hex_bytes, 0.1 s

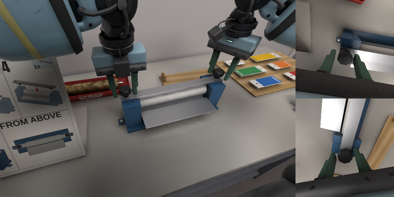R 227 253 373, -1 100 0, -68 0 74, 43. L -63 254 286, -1 100 0, 97 1 24, 43. Base. Head -16 45. Camera 390, 0 70 71, 100 0 0

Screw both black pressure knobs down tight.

7FF7FD8077F87F85919AF8008008008057F958F9AF800800800800800
